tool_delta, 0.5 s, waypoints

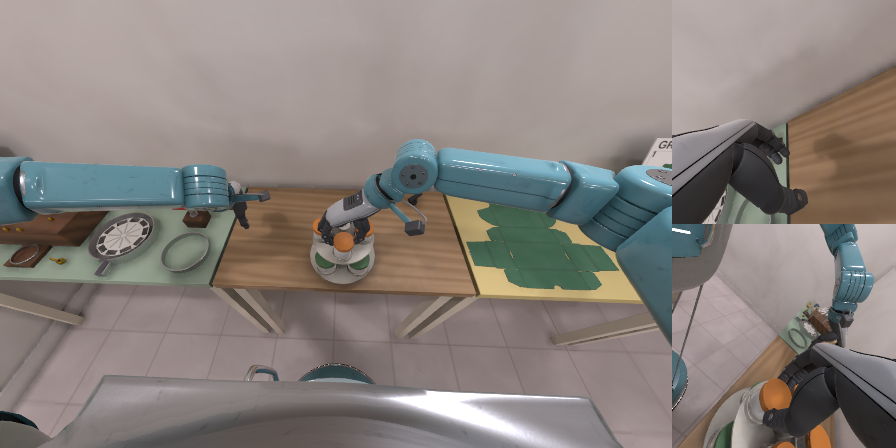R 18 423 273, 0 100 0, -100 0 3, 39, tips 15 19 124, 21 74 125, 4 72 125. L -244 459 372, 0 100 0, 39 0 -92, 50, tips 15 -15 124, 21 -79 125, 4 -79 125. Base. Head 2 53. Camera 1372, 0 80 60, 100 0 0

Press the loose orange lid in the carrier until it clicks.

R499500500501501500485t503530491i499477494m502491498 L500500500500500500501t500500500i500500500m500500501
